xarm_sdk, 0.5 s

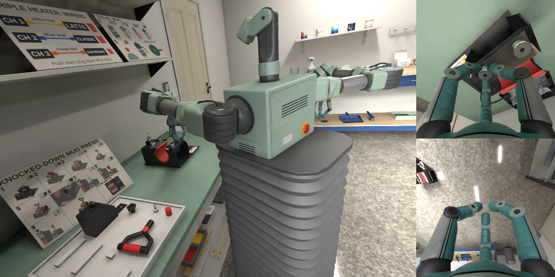R 105 -587 978, 0 0 -100, 100 -6 0, 14, tips 0 -15 147, 13 8 146, -13 7 146. L 614 78 963, 0 0 -100, -34 94 0, 19, tips 0 16 145, 14 -9 146, -17 -8 146. Base. Camera -376 556 1372, 76 -53 -38, -62 -77 -15
right.set_servo_cartesian([105.1, -587.4, 977.6, -179.9, 0.0, 86.7])
right.set_gripper_position(84)
right.move_thumb(0.0, -15.3, 146.9)
right.move_index(12.9, 7.5, 146.4)
right.move_middle(-13.0, 7.5, 146.4)
left.set_servo_cartesian([614.5, 77.8, 963.2, 179.8, 0.0, -160.3])
left.set_gripper_position(111)
left.move_thumb(0.0, 16.4, 145.3)
left.move_index(14.5, -8.9, 146.1)
left.move_middle(-16.8, -7.8, 146.1)
base.move(0.0, 0.0, 0.0)

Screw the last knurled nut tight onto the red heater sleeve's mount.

right.set_servo_cartesian([104.7, -587.3, 977.8, -179.9, -0.1, 86.7])
right.set_gripper_position(86)
right.move_thumb(0.0, -15.2, 146.9)
right.move_index(13.2, 8.1, 146.7)
right.move_middle(-13.3, 8.1, 146.7)
left.set_servo_cartesian([613.5, 77.9, 964.5, 179.9, 0.0, -234.9])
left.set_gripper_position(22)
left.move_thumb(0.0, 5.4, 140.3)
left.move_index(0.0, 0.5, 136.7)
left.move_middle(1.2, -0.8, 137.1)
base.move(0.1, -0.1, 0.0)
